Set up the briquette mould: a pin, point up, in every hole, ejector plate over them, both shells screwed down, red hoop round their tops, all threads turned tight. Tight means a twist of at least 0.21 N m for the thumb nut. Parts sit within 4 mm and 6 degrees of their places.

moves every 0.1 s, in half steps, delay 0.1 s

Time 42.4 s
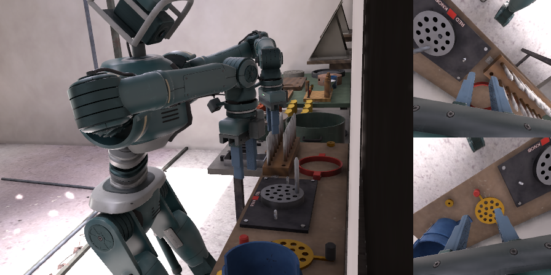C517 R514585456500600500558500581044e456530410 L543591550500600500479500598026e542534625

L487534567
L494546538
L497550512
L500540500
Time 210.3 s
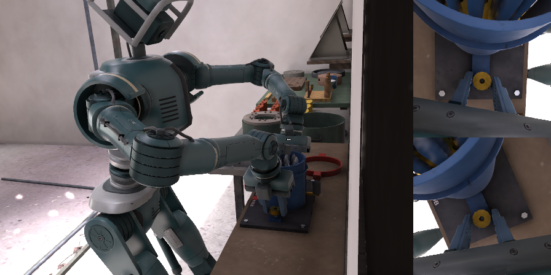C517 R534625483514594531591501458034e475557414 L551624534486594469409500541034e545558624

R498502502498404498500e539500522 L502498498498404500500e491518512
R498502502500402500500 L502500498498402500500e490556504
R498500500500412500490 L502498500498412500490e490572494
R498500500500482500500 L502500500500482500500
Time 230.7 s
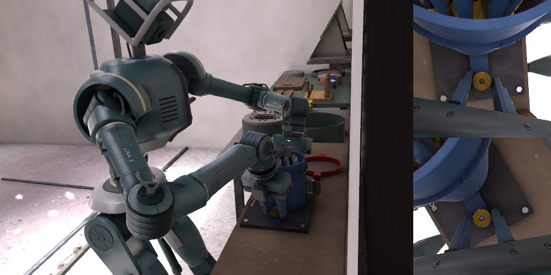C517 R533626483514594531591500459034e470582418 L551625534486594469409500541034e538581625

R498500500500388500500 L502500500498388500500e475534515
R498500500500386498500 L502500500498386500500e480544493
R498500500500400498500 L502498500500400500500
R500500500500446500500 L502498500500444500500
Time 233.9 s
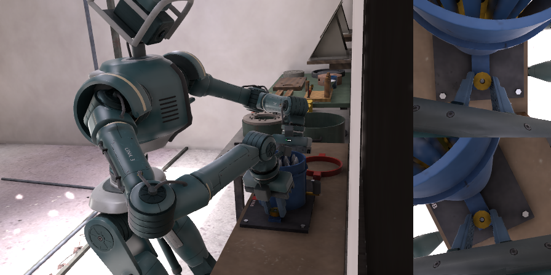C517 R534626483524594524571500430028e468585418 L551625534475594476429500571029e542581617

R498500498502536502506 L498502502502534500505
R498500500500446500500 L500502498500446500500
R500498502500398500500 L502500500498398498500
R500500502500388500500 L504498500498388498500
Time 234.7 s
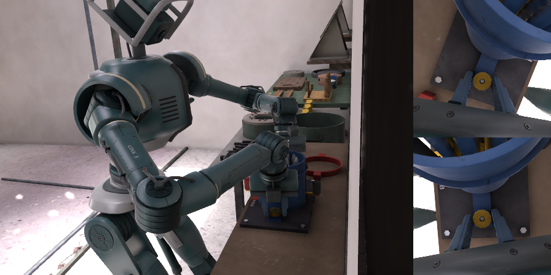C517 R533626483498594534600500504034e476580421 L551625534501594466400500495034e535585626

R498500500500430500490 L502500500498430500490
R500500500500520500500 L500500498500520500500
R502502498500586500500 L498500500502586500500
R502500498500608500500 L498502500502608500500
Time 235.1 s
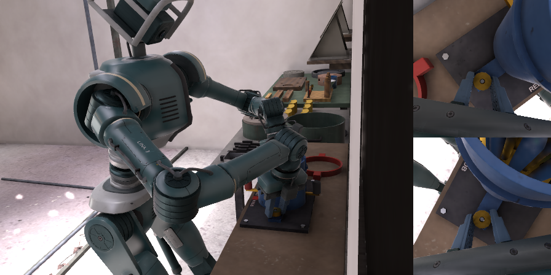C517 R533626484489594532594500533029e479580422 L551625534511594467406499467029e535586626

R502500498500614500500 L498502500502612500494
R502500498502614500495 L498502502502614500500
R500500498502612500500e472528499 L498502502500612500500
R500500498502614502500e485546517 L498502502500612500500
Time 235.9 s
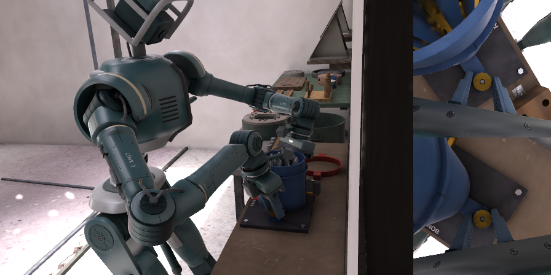C517 R534626483530594517550500413034e467588420 L551625534469594484451499587036e543581614

R498500502500390500500 L502498498498390498500
R498500502500386500500 L504498498498388500500
R498500502500388500500 L504498498498388500500
R498500500500388498500 L502500498500388500500
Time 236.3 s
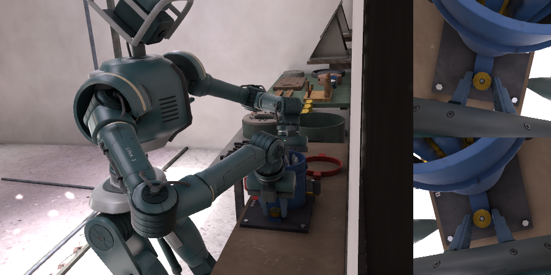C517 R533626483504594534599501487034e474582420 L551625534495594466401500512034e536583626

R498500500500388498500 L502500500500388500500
R498500500500418498500 L502498500498418500500
R500500500500462500500 L500498500498462500500
hold
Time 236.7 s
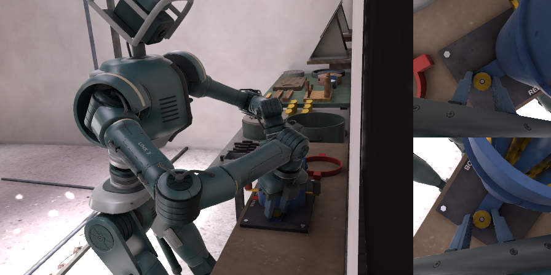C517 R533626483482594529585500553034e482580425 L552625534518594470415500447034e535587624

hold
R500500500498508498490 L500502500500508500490
R500500500500548498500 L500502500502548500500
R502500500500590500500 L498502500502590502500
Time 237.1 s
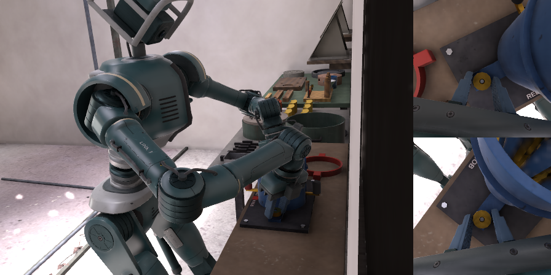C517 R533626484482594529585500552030e482580425 L551625534518594470415500448030e535587625

R502500498500610502500 L498502500502608502500
R502500498502612502500e447516478 L498502502500610500494
R502500498502612500496 L498502502500612500500e517494473
R500500498500610500500 L498502502502612500500
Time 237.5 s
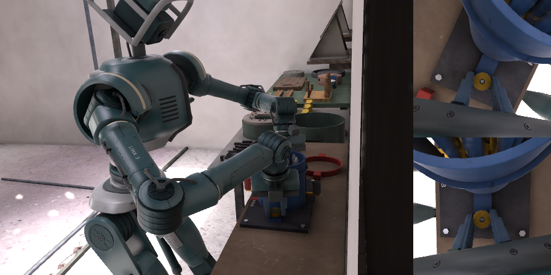C517 R534626484511594533595500469027e469584419 L551625534489594467405499531029e538582623

R500500498500610502500 L498504502502612500500
R500500498502610502510 L498504502502610500510
R498500498502554502507 L500502502500552500505
R498500500500462500500 L502500500500460498500
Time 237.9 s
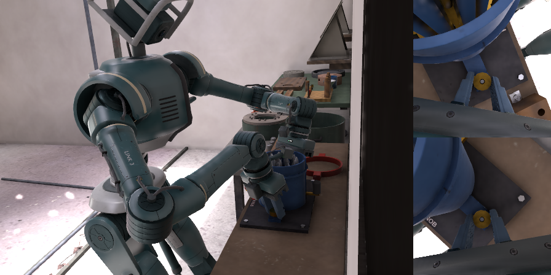C517 R534626483530594517549500413032e468587420 L551625535469594484451499587033e543580614

R500498502498406500500 L502500500500404498500
R500498502500390500500 L502500498498390500500
R498500502500388500500 L502500498498388500500
R498502502500386500500 L502498498500388500500
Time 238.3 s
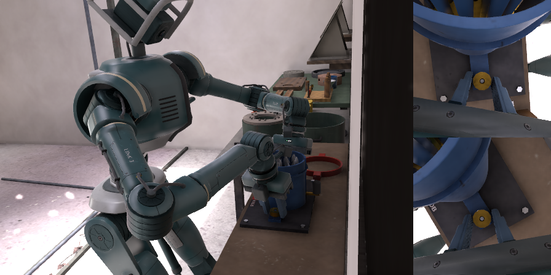C517 R534626483514594531591500459034e470583419 L551625534486594469409499540034e538582625

R498500500500388498500 L502498500500390500500
R498500500500388498500 L502500500498388500500
R498500500500416500489 L502500500498416500490
R500500500500500500500 L500500500500500500500
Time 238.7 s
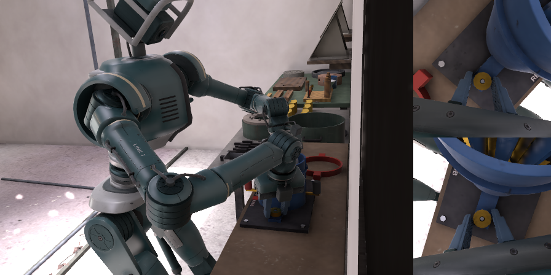C517 R533626484486594532592500539034e481580424 L551625534513594468408499461034e535586625

R502502500500578500500 L498500500502578500500
R502500498500608500500 L498502500502608500500
R502500498500612500500 L498502500502610500500
R502500498500612500500 L498502502502610500494
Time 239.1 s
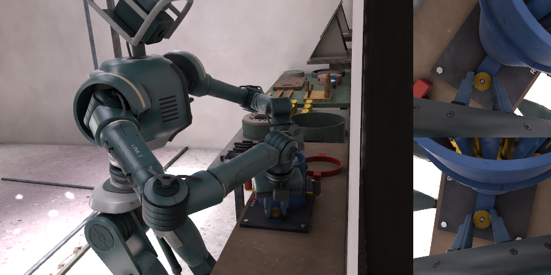C517 R533626484504594534599500487028e471582419 L551625534495594466401500514029e538582625

R500500498500614500500e470522495 L498502502500612502500
R500500498502614500500 L498502502500612502500
R500500498502606502510 L498502502502606500510
R498500498502536502505 L500502502502536498505
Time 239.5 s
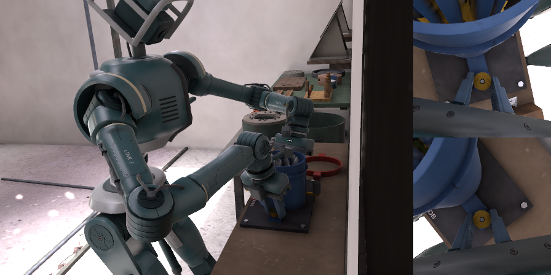C517 R534626483527594521563499422028e468586419 L551625534472594478437499577029e542580617

R498500500500446500500 L502500498500446498500
R500498502500400498500 L502500500498398500500
R500498502500390500500 L502500500498390500500
R498500500500388500500 L502498498498388498500
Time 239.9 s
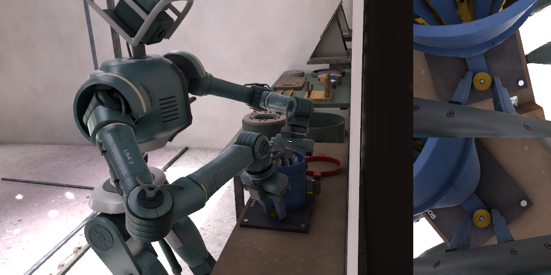C517 R534626483519594528583500444033e469583418 L551625535480594472417499556034e539581623

R498502502500386498500 L502498498498386498500
R498500502500388498500 L502498498498388500500e476538507
R496500500498388500500 L502500500498388502500
R498500500498432500490 L502500500500430502490
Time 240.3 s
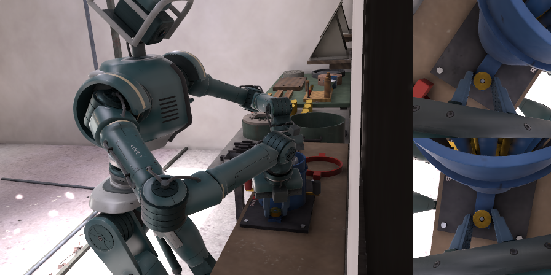C517 R533626484494594534599500515033e476581421 L551625534505594466401500485034e535585626

R500500500500520498500 L500500500500520500500
R502500498500586498500 L498502500502588500500
R502500498500608500500 L498502500502610500500
R502500498502612500500 L498502500500612500500
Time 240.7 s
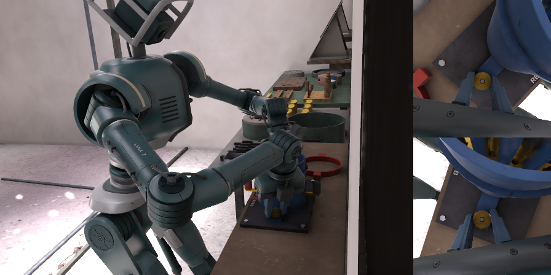C517 R533626484499594534600500504029e474582420 L551625534501594466400499497027e536584626

R502500498502614500494 L498502500500612500496
R500500498502614502500 L498502502502612500500e524496453
R500500498502614502500 L498502502502612500500
R500498498502604500510 L498502502500602500510
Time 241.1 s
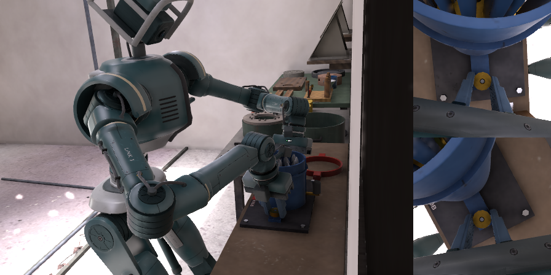C517 R534626483524594523568500427030e468585419 L551625534474594477432499573027e541582616

R500498500502550500505 L498502502500548500507
R500498500502494500500 L500500500500492500500
R500500500500468500500 L502500498500468500500
R500500500500462500500 L502500498500462500500
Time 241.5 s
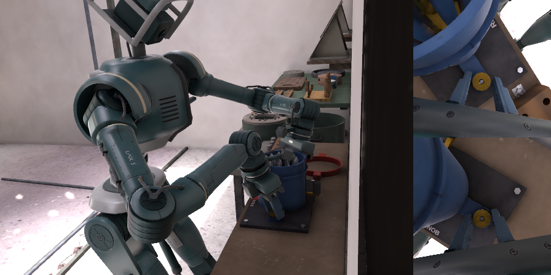C517 R534626483530594517548500412034e468585419 L551625535469594484452499588037e542582614

R500500500500464500500 L500500500500462498500
R500500502500462500500 L500500500500464498500
R498500502498444500500 L502500500500444500500
R498500500498414500500 L502500498498412500500
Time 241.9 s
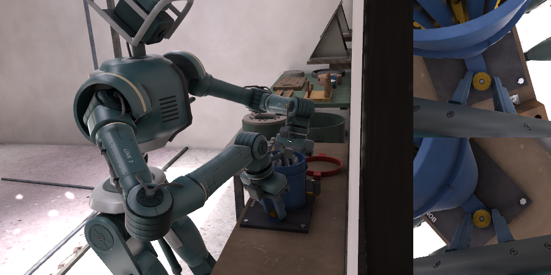C517 R534626483524594525572500431034e468583418 L551625534476594476428499569034e540583620

R498502500498394500500 L502500500498394498500
R498500502500388500500 L502498500500390500500
R498500500500388500500 L502498498498388500500
R498500500500388498500 L502500498498388500500
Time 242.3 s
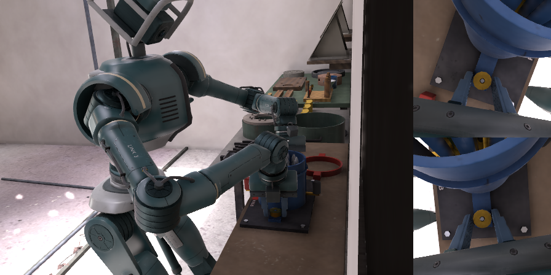C517 R533626483498594534600501503034e476580421 L551625534501594466400500497034e535585626

R498500500500406498500 L502498500498406500500
R500500500500450500500 L502498500498450500500
R500500498500486500500 L500500500500486500500
hold
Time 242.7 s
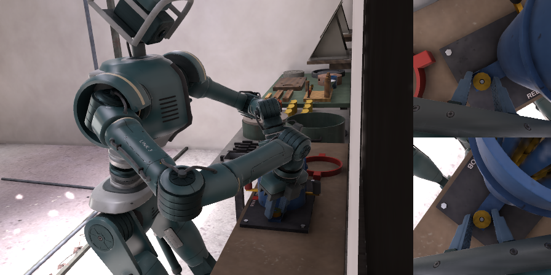C517 R533626484481594529584501554034e483579425 L552625534519594470416500446034e534588624

R500500500
R500502502500518500490 L500500500500518502490
R502502502500562500500 L500502500502560502500
R502500500500598500500 L498502500502596500500
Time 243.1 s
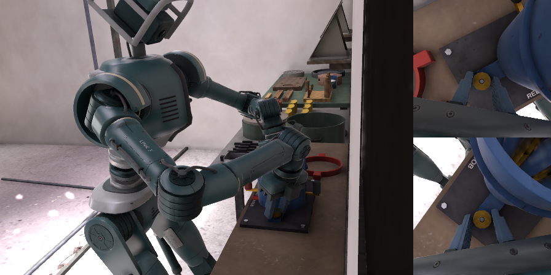C517 R533626484485594531590500543030e479580423 L551625534514594469410499457027e535587625

R502498498500608500500 L498502500500610500500
R502498498502606500500 L498502502500606500496
R500498498502578500493 L498502502500578500500
R500498500500550500500 L498502500500552500500
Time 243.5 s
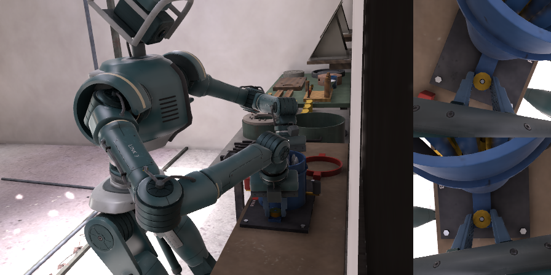C517 R534626483511594533595500469028e470581418 L551625534489594467405499530030e538583624

R500498500500540500500 L498502500502540500493
R500500500500486500500 L500500500500486500500
hold
hold
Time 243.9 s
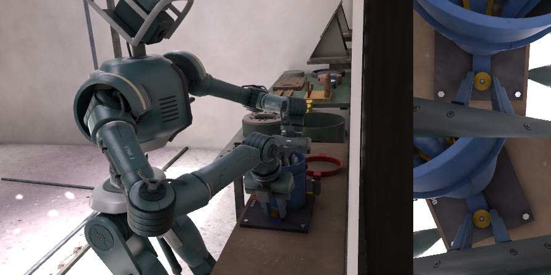C517 R533626483512594532593501462028e470581418 L551625534486594468408499538028e538583624

hold
hold
R500500502500466498510 L502500498500464498510
R498500504500430498507 L502500498502428498506
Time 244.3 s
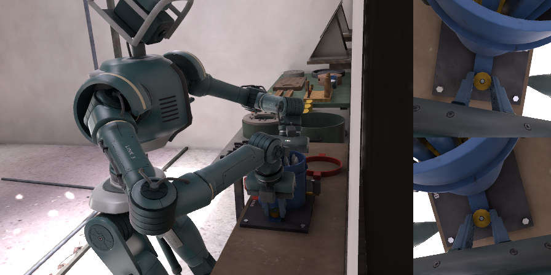C517 R533626483511594532594500466027e470581418 L551625534487594467406499534029e538583624

R498500504500416498500 L502500498500416498500
R500500500500416498500 L502500498500416500500
R498500500498418498500 L502498500498416500500
R498500500498430500487 L502498500498430500487
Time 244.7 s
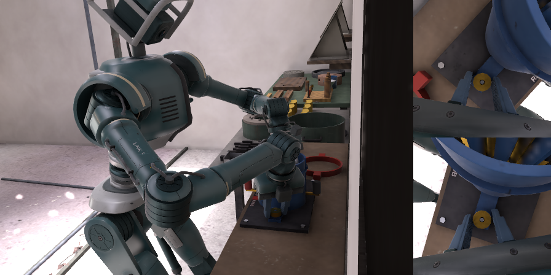C517 R533626484491594534596499527034e477580421 L551625534509594467404500472034e536585626

R500500500500496500500 L500500500500496500500
R502500500500568500500 L498502500502568500500
R502500500500600500500 L498502500502600500500
R502500498502608500500 L498502500500606500493
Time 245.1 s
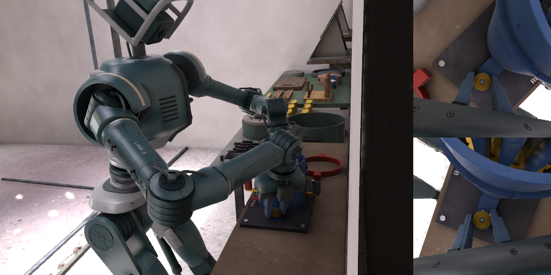C517 R533626484495594533599500515029e478580422 L551625534505594466401500486027e535585626

R502500498502610500500 L498502500500606500500
R500498498502602500500 L500502502502600500500
R500498500502564500500 L500502500500564498500
L502500500500524498500
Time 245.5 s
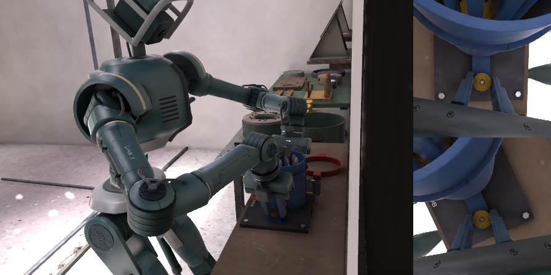C517 R534626484519594528583500444029e469582418 L551625534480594471416499555029e539582622

hold
hold
R498500500500502500511 L502500500500532498500
L502502502500558500500
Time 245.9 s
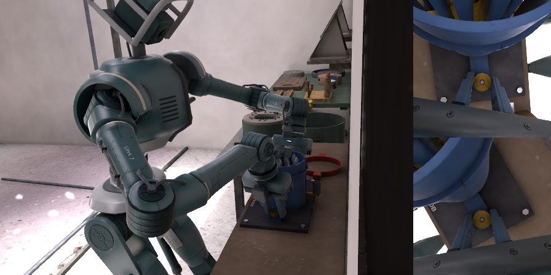C517 R534626484520594528581500441029e468582418 L551625534478594473422500562028e540581621

L502500500502542500500
hold
L500500500500506498500
hold
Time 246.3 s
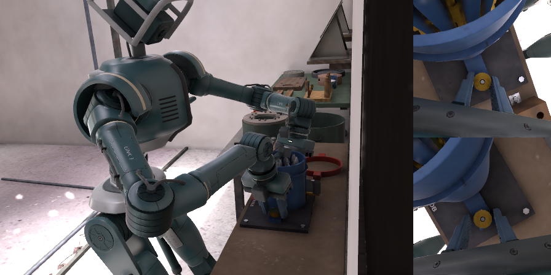C517 R534626484521594527580500441040e468582417 L551625534472594479439500579028e542581617

hold
hold
L502500498500502500512
hold
hold
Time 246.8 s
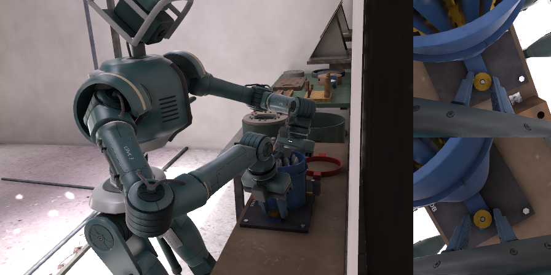C517 R534626484521594527580500441040e468582417 L551625534473594479439500579034e542581617

hold
hold
hold
R500484500 L500488500
R500466498 L502472504500498500500
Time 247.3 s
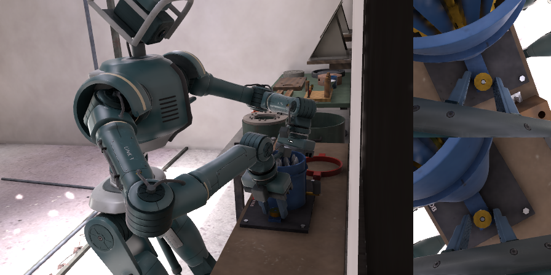C517 R534626484521594527580500441040e468582417 L551625534472594480440500580040e542581616

R493446486494494504500 L513458515504490496500
R485430473486488509500 L525454529508482492500
R474428449482484511500 L542472550510478490500
R467436429482482511500 L555498572510476490500
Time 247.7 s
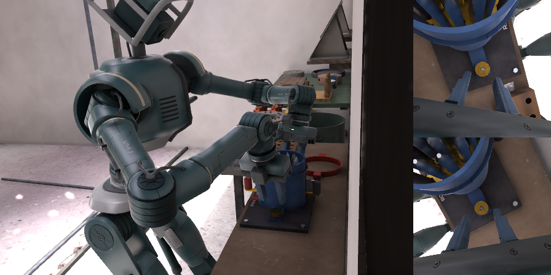C517 R531613479516596522584499446040e470576416 L555616539478596481433500574040e543576619

R463440421480482511500 L563510579512476490500
R463440421478482511500 L563512579512476490500
R463442421480482511500 L561512579512476492500
R465446425482484509500e471456483 L561514579512476492500
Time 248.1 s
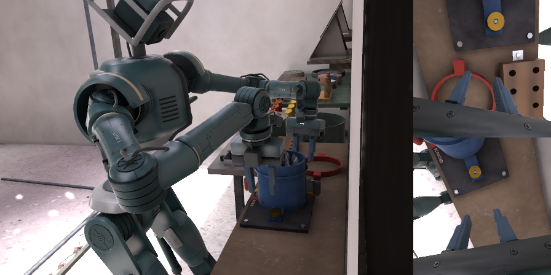C517 R522598460504600508591499459040e464564410 L570619558490599486418500558040e538572631

R474460443486488507500e473456485 L561516579514476491500
R485476465490492504500e486472493 L559516580514476493500
R493490482 L557516578514476493500
L555516572514478493500
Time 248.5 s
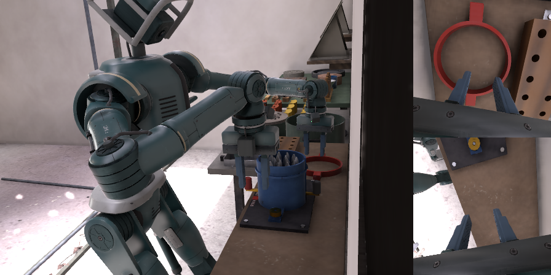C517 R518591451501600500594499466040e460558408 L584622576497600495409499541040e536570635

L538512552510484496500
L523508533506490496500
L513504515
hold
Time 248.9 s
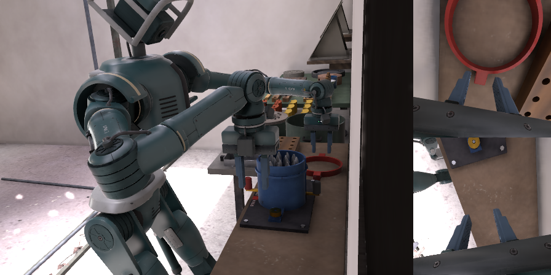C517 R518591451501600500594499465040e460558408 L590624584500600500406500533040e535570636

hold
hold
hold
L498512500500498500500
L498524502500496500500
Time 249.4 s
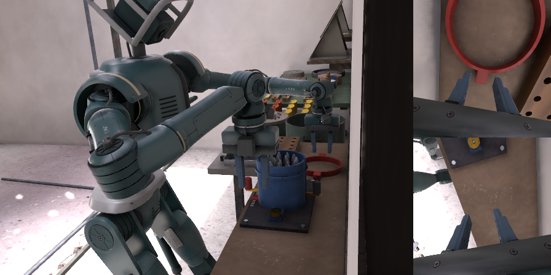C517 R518591451501600500594499465040e460558408 L590625584500600500406500533040e535570636

L500530504
L500528502500500500493
L498516496500500500500
L498504492
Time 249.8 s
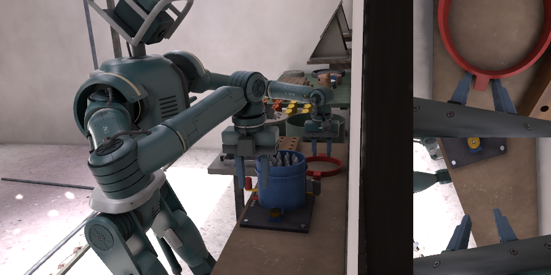C517 R518591451501600500594499465040e460558408 L590630584500600500405500532033e535572636

L498500494
hold
hold
L500500498500500500467
hold
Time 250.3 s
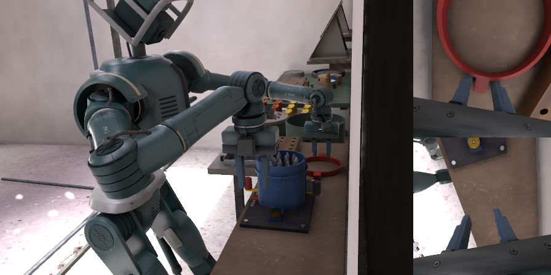C517 R518591451501600500594499465040e460558408 L590630584500600500405500532033e535572635

hold
hold
hold
hold
L500486500
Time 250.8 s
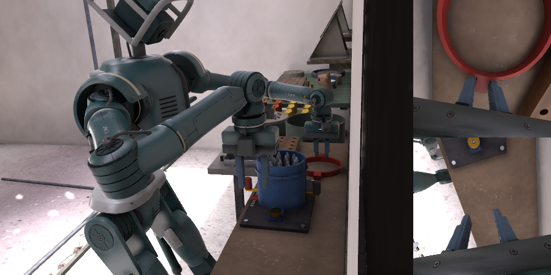C517 R518591451501600500594499465040e460558408 L590630583500600500405500532022e535572635

L502472500500504500500
L504448492498514500500
L501430482496524502500
L492422464496532500500
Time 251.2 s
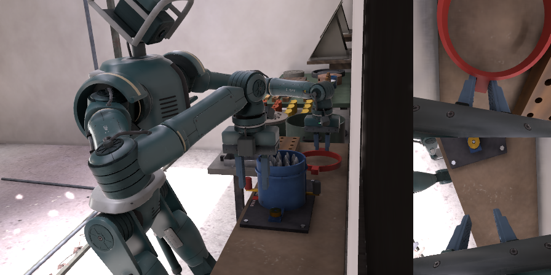C517 R518591451501600500594499465040e460558408 L590623582500600501408500539022e536570635

L482424449498534500500
L471428435498534502500
L463430425498536502500
L459430424498536502500
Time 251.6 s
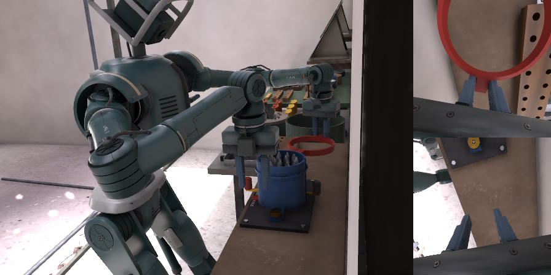C517 R518591451501600500594499465040e460558408 L584605568500600501424500565022e541565629

L461432426498534502500e526462461
L463436421496536502500e526444459
L465444421498536502500e524442455
L467450419498534502500e524450445
